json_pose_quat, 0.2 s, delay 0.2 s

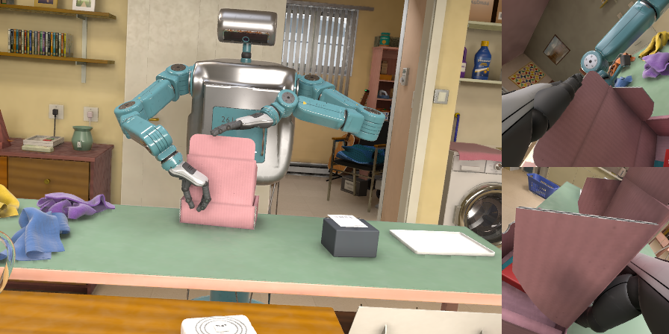R 523 -78 62, -24 4 -97, 18 98 0, 9, tips 15 35 124, 21 58 126, 4 60 125. L 469 23 223, 25 -26 -93, -66 66 -36, 30, tips 55 -104 74, 27 -144 97, 4 -154 102. Base. Camera 1995 152 460, -98 -5 -18, -7 99 8
{"right": {"position": [0.523, -0.078, 0.062], "rotation": [0.121, -0.090, -0.988, -0.011], "gripper": 0.009, "thumb": [0.015, 0.035, 0.124], "index": [0.021, 0.058, 0.126], "middle": [0.004, 0.060, 0.125]}, "left": {"position": [0.469, 0.023, 0.223], "rotation": [0.066, -0.373, 0.910, -0.170], "gripper": 0.030, "thumb": [0.055, -0.104, 0.074], "index": [0.027, -0.144, 0.097], "middle": [0.004, -0.154, 0.102]}, "base": [0.000, 0.000, 0.000]}

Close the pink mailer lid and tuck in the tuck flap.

{"right": {"position": [0.522, -0.079, 0.062], "gripper": 0.008, "middle": [0.004, 0.059, 0.126]}, "left": {"position": [0.450, 0.018, 0.194], "rotation": [0.093, -0.370, 0.896, -0.227], "thumb": [0.056, -0.104, 0.074], "middle": [0.004, -0.153, 0.102]}}
